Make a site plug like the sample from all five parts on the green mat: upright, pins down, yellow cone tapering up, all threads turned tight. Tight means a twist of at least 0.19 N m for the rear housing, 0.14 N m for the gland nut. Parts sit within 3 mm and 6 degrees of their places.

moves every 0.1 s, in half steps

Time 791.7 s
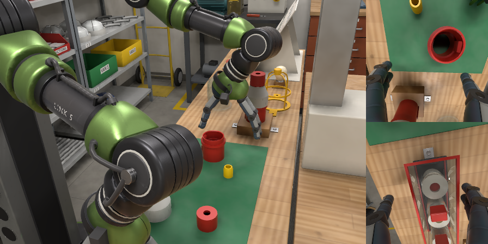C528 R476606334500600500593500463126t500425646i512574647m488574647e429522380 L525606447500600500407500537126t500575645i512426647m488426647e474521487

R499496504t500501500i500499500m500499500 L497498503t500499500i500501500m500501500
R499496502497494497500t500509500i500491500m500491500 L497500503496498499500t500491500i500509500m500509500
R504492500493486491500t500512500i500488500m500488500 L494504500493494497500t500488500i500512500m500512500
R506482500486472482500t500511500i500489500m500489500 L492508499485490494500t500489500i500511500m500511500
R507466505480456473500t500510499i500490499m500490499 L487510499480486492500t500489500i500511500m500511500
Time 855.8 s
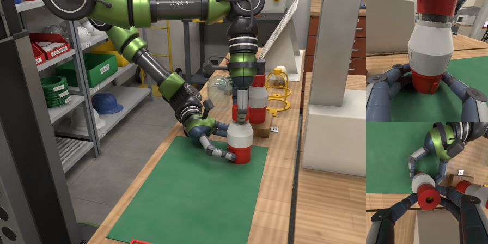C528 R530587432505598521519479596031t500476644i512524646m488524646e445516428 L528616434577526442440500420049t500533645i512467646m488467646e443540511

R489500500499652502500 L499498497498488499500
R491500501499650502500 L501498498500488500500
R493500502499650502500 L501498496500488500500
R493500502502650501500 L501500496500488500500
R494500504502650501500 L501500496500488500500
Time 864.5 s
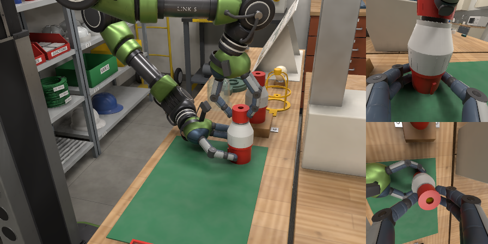C528 R529588433519598491590479461031t500476644i512524646m488525647e450512426 L529615434584526452450501413049t500533645i512467646m488466646e438541511

R501498503503652499500 L498500499498488499500
R503498503503652499500 L500500500497488501500
R504498501503652497500 L500500500499488502500
R506500502501652496500 L500500500499488502500
R506500500501652496500 L500500500498488499500
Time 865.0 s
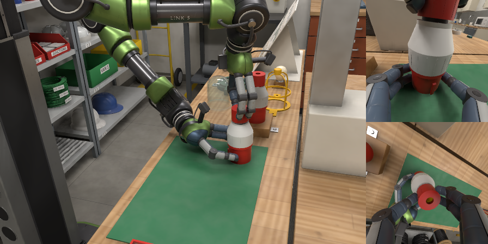C528 R530588434502598479511479403031t500476644i512524646m488525647e445517424 L529615434587526459457501410049t500533645i512467646m488466646e437541511

R505500498501650498500 L500500500498488499500
R506500496501650498500 L501500498498488499500
R506500496499650497500 L501500498499488502500
R504500495498644495500 L501500498499488502500
R504500495498630495500 L498500499499488502500
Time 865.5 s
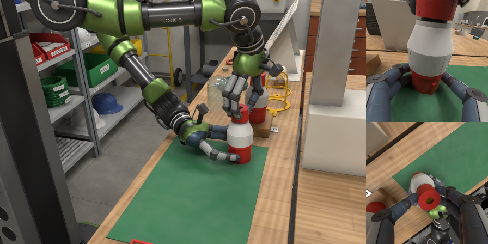C528 R530588433482598488422478441031t500476644i512523646m488525647e441521425 L529615434590526465464501407049t500532645i512466646m488466646e436541510

R501498496500592496500
Lt500477494m500519496
R501498498499520497500 L501500498
hold
hold
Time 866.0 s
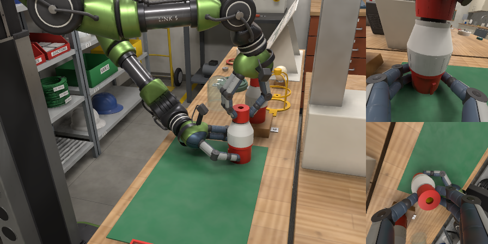C528 R531588433480598496405480477031t500476644i512523646m488525646e439522425 L529616434591526468467500406049t500532645i512466646m488466646e436541509

hold
Rt500511497i500491498m500490497
R498498499500494500500t500499500i500499500m500499500
R498498499500480500500t500499500i500501500m500501500 L500498500498502499500
R496498500500458500500t500498500i500503500m500503500
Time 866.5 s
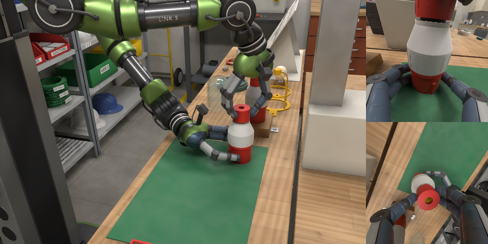C528 R531588433481598494406480472035t500473645i512525646m488526647e439522425 L529616434591526468467500406049t500532645i512466646m488466646e436541509

R495498502499420502500t500498500i500504500m500504500 L500498500498506499500
R492498503499388502500t500493500i500509500m500509500 L500498500500508500500
R494500504500364500500t500490500i500509500 L500498500501510498500
R494500504503354499500t500489500i500508500 L500498500501510498500
R494498504503350499500t500493500m500503500 L499498502501510498500
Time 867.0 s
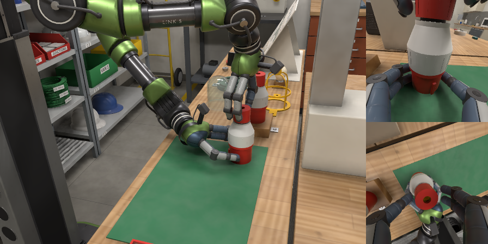C528 R530588433491598481456479413055t500462645i512534646m488535647e441520424 L529616434589526463462500408049t500532645i512466646m488466646e437541510

R492496503502350501500t500499500 L499498502500512500500
R490496503502350501500m500501500 L499498502500512500500
R491496501502350501500t500502501 L497498501500512500500
R492498499502350501500 L497500501500510500500
R493498497502350501500 L497500503500510500500
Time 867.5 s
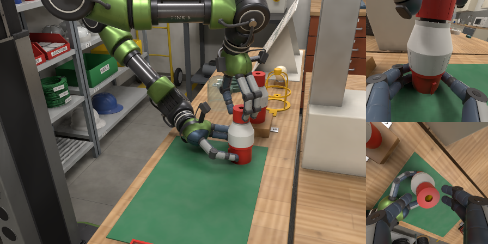C528 R529588433512598482553479418056t500463646i512536646m488535647e446516424 L529616434586526456455500411049t500533645i512466646m488466646e438541510

R493498497501350503500 L499500504500510500500
R493498497501350503500 L499498504500512500500
R495498496499350502500 L499498504500512500500
R495496496499350502500 L499498504500512500500
R498496495499350502500 L499498502501512498500
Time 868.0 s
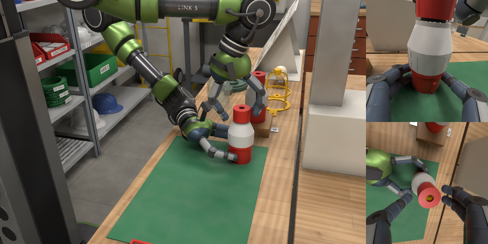C528 R529588432521598502598479505056t500463646i512536646m488535647e450511426 L529616434582526450448500415049t500533645i512467646m488467646e439541511

R496498494499350502500 L499498502501512498500
R498498495499350502500 L499498502500510500500
R500498496499350502500 L497498501500510500500
R501498496498350499500 L497498501500510500500
R501498496498350499500 L497498501498512499500
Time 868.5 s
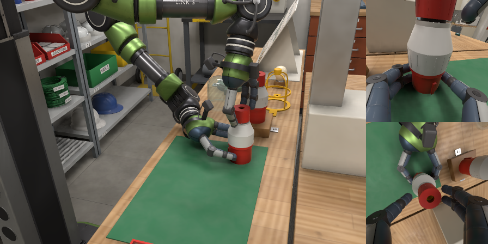C528 R530588432509598519545479587056t500463646i512536646m488535647e448513428 L529616434578526444442500419049t500533645i512467646m488467646e441541511

R501498498498350499500 L499498502500512500500
R501498498498350499500 L499498502500512500500
R502498501498350499500 L499498502501510498500
R502498501498350499500 L499498502501510498500
R503498503499350497500 L499498502500512500500
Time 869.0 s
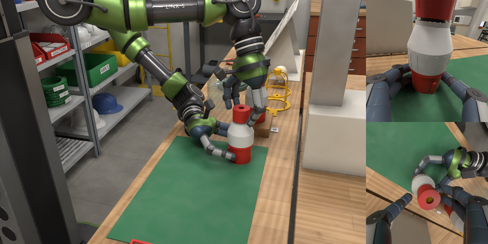C528 R530588432488598518447479582056t500463646i512536646m488535647e443519428 L529616434574526438436500423049t500533645i512467646m488467646e444540511

R503498503501350498500 L499498502500512500500
R501498503501356498500 L499498502500512500500
R501498503499370497500
R502498501499410497500 L498498499500506500500
R500498500499450497500
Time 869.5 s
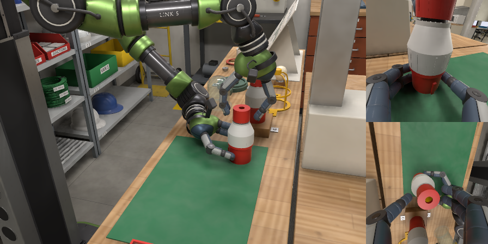C528 R531588433479598502403479512056t500463646i512536646m488535647e439522426 L529616434570526433431500428049t500533645i512467646m488467646e447539510

L498498499
hold
hold
hold
R497500501502502501500t500509500i500492501m500492500
Rt500512500i500488501m500488500
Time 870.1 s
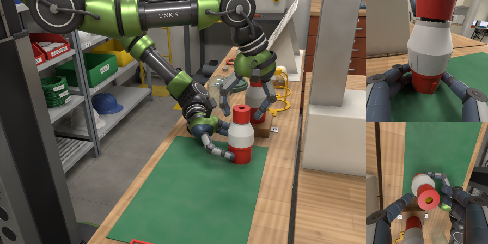C528 R531588433480598501402480508054t500464646i512535646m488535647e439522426 L529616434569526433431500428049t500533645i512467646m488467646e448539510

R498498499500504500500t500512500i500488500m500488500
R496498499500506500500t500508500i500492500
R496498499500520500500t500507498i500496499m500496499
R497498497500542500500t500515495i500490497m500490497 L498498499499498497500
R495500496500578500500t500523490i500484494m500483494 L498498499499494497500
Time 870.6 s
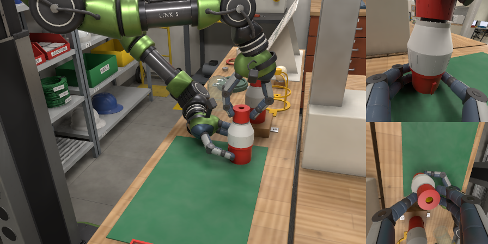C528 R531588433480598503404479517034t500475646i512525647m488526647e439522426 L529616434569526433431500428049t500533645i512467646m488467646e448539510

R494498493500610500500t500517494i500488496m500487496 L498498499500492500500
R494498493500632500500t500515495i500489497 L496498499500490500500
R494498493498642499500t500515495m500486496 L496498499500490500500
R493498495498644499500t500514495m500487496 L496500499500488500500
R493498495498646499500t500517494i500487496m500485495 L496500499500488500500
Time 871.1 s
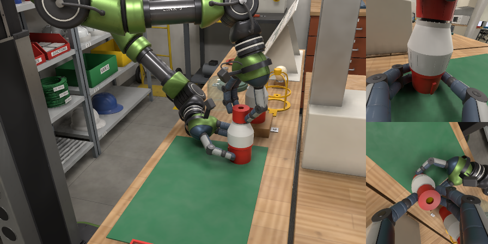C528 R530588432489598518450479584032t500476645i512524646m488525646e442520428 L529616434574526437435500424049t500533645i512467646m488466646e445540511

R493498497498646499500t500519493i500485495m500484495 L496498499500488500500
R493498497497646501500t500521492i500484494m500482494 L496498499500488500500
R493498497499646502500 L499498497498488499500
R492496499499646502500i500484495 L499498497498490499500
R491496501500646500500 L499500497498490499500
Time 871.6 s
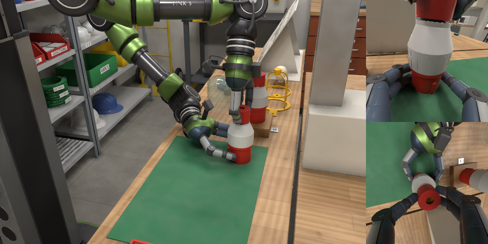C528 R530588432510598519545479587031t500476645i512524646m488525646e447514428 L529616434578526443441500419049t500533645i512467646m488467646e442540511

R491496501499646502500 L498498499500490500500
R493498502499646502500 L498498499500488500500
R494498504501646503500 L498498499500488500500
R494498504502646501500 L498500499500488500500
R496498505502646501500 L498500499500488500500
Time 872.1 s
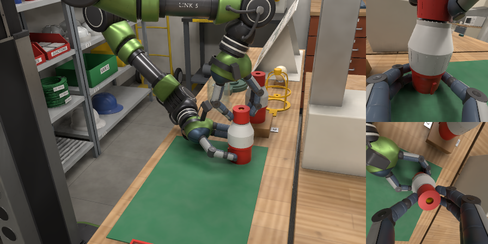C528 R529588433521598501597479508032t500476645i512524646m488525646e451510427 L529616434582526449447500415049t500533645i512467646m488467646e440541511

R496498505502646501500 L498500499500488500500
R499498504502646501500 L498500499498488499500
R500498504503648499500 L498500499497488501500
R503498503503648499500 L500500500497488501500
R503498503501648498500 L500500500499488502500
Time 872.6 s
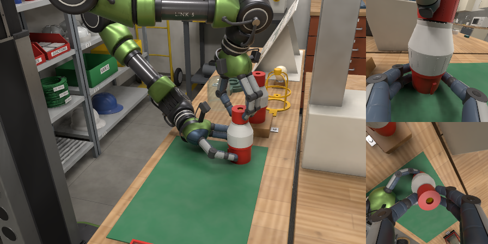C528 R529588434512598483559479422032t500476645i512524646m488525646e448514425 L529615434586526455454500411049t500533645i512467646m488467646e438541511

R504498501501648498500 L500500500500488500500
R504498501501646496500 L498500499500488500500
R506500500501646496500 L500500500498488499500
R505500498501646496500 L500500500497488501500
R506500496501646496500 L501500498497490501500
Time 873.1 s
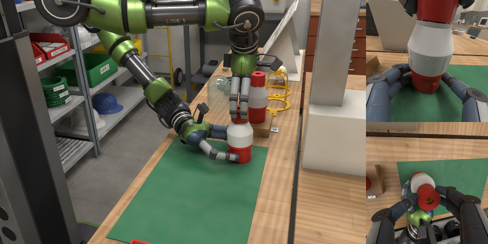C528 R530588434491598481465479409032t500476645i512524646m488525646e443519424 L529615434589526462461501408049t500533645i512467646m488467646e437541510

R504500495500638496500 L501500498499490502500
R504500495499628497500 L499500497500490500500
R503498497499606497500 L498500499500490500500
R503498497499584497500
R501498496499554497500 L500500500
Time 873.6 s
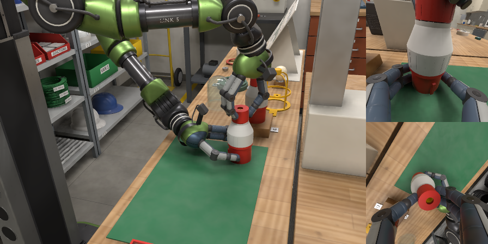C528 R531589433480598493409479465031t500476644i512523646m488525646e439522425 L529615434591526467466501406049t500532645i512466646m488466646e436541510

hold
hold
R498498499498504499500i500486495m500481493
hold
hold
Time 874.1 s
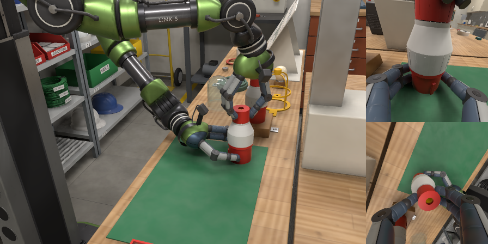C528 R531589433480598495405480476031t500476644i512522646m488525646e439522425 L529616434591526467466500406049t500532645i512466646m488466646e436541509

Rt500511497i500493498m500490497 Lt500488498i500511498m500510498
R498498499500500500500t500501500i500500501m500500501 Lt500499500i500501500m500501500
R498496499t500499500i500502500m500501500 L497498501t500502500i500499500m500499500
R496492499t500498500i500503500m500503500 L495494502t500503500i500498500m500498500
R496484500t500497500i500504500m500503500 L485488505498500499500t500503500i500497500m500497500
R496470500t500492500i500509500m500508500 L470478512498504499500t500508500i500492500m500492500
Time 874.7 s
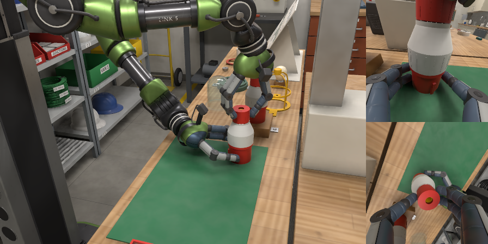C528 R531588433480598495405480476037t500473645i512526646m488528647e439522425 L528615434591526468467500406055t500536645i512464647m488464646e435542510

R489444500498496499500t500485500i500513500m500511500 L450462523500510500500t500517500i500485500m500484500
R481420499498490499500t500488500 L434448537500516500500t500517500i500485500m500485500
R466408500500478500500t500493500 L425434548501524498500
R454414497499472502500 L425430555501528498500
R452436496499470502500 L436438548501526498500
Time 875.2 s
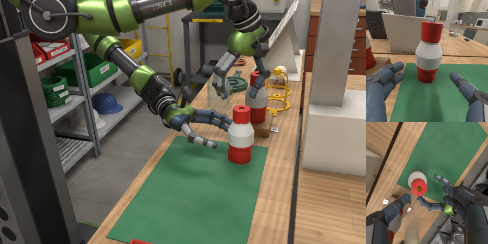C528 R527574433481598493407480468062t500460645i512538646m488539647e435525425 L516605441587526457456500410089t500553645i512448647m488448647e418544525

R461458496499476502500 L453454538500520500500
R475478497 L472472521500512500500t500500501
hold
hold
R498498499500498500500
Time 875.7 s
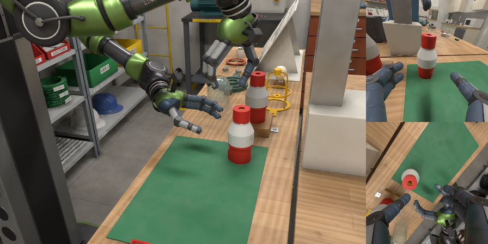C528 R522569432482598491412479458062t500460645i512538646m488539647e432527425 L510599446582526450448500415090t500554646i512447647m488447647e410543530

hold
hold
hold
hold
hold
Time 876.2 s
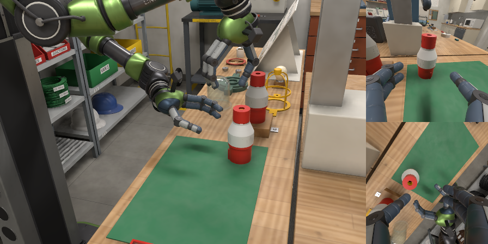C528 R522568432482598491412480457062t500460645i512538646m488539647e432527425 L510599446582526450448500415090t500554646i512447647m488447647e410543530

hold
hold
hold
hold
hold
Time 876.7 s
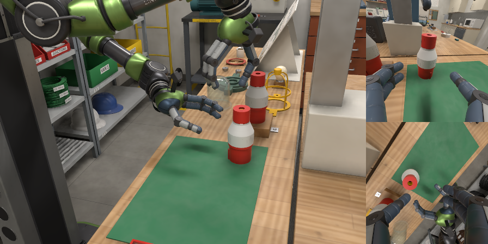C528 R522568432482598491412479458062t500460645i512538646m488539647e432527425 L510599446582526450448500415090t500554646i512447647m488447647e410543530

hold
hold
hold
hold
hold
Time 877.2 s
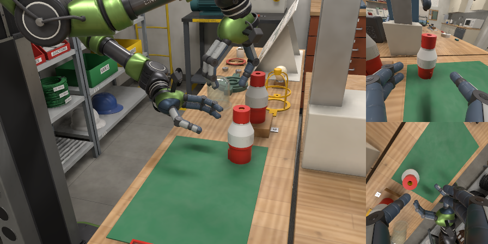C528 R522568432482598491412480458062t500460645i512538646m488539647e432527425 L510599446582526450448500415090t500554646i512447647m488447647e410543530

done
